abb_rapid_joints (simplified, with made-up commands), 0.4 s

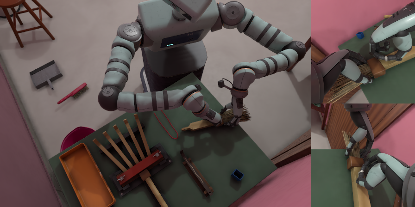R joints 108 52 -72 109 93 -67 57, 559 15 23, -2 4 -100, 66 75 2, 0, tips 15 28 90, 17 44 91, 6 38 53. L joints 84 62 -49 126 81 -93 124, 556 77 20, 0 -43 -90, -99 -11 5, 40, tips 9 -11 106, 23 -61 106, 3 -67 106. Torso joints 72. Base. Camera 856 -251 947, -43 6 -90, 25 97 -5
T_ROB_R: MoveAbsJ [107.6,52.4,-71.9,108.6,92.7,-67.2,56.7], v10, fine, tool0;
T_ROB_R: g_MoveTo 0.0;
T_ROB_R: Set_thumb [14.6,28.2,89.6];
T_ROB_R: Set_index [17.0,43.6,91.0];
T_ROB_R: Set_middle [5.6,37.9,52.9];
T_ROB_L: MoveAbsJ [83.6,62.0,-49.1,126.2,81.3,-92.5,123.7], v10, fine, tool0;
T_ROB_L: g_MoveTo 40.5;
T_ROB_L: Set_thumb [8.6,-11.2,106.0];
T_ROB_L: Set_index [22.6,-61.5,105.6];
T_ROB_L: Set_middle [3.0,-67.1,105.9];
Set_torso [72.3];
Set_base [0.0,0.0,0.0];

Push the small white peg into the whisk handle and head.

T_ROB_R: MoveAbsJ [106.7,52.1,-72.2,108.5,91.4,-66.6,56.6], v20, fine, tool0;
T_ROB_R: Set_thumb [15.7,37.6,85.4];
T_ROB_R: Set_index [17.6,35.0,85.7];
T_ROB_R: Set_middle [5.6,37.9,52.8];
T_ROB_L: MoveAbsJ [83.3,61.8,-49.2,126.1,80.9,-92.3,123.4], v10, fine, tool0;
T_ROB_L: g_MoveTo 25.1;
T_ROB_L: Set_thumb [10.6,-40.7,100.4];
T_ROB_L: Set_index [20.4,-48.1,102.5];
T_ROB_L: Set_middle [3.2,-52.8,102.3];
Set_base [0.2,0.2,0.0];
